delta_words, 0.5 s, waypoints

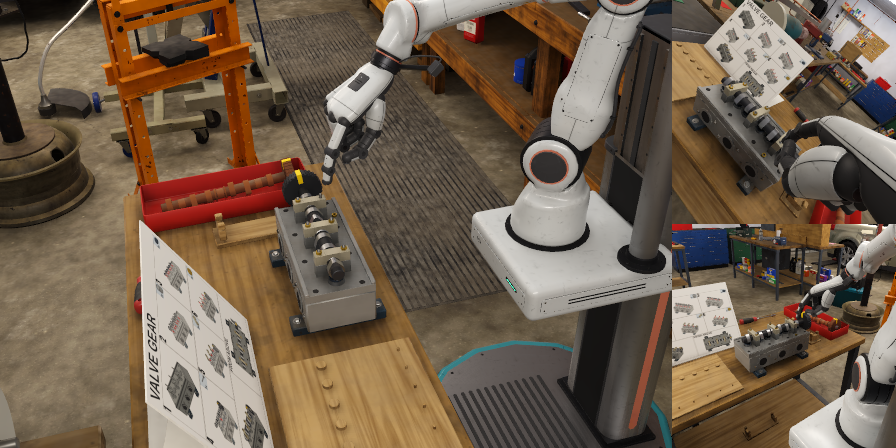R 9 769 1361, 0 100 0, -86 0 -51, 0, tips 46 111 134, 41 156 172, 8 57 91, -14 53 83, -31 53 77. Base. Camera 958, -3 56 83, 100 5 0

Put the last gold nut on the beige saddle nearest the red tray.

R left 25 up 22 near 10 tipaway 0t500500500i500499500m500500501r500500500l500500501 B500500500
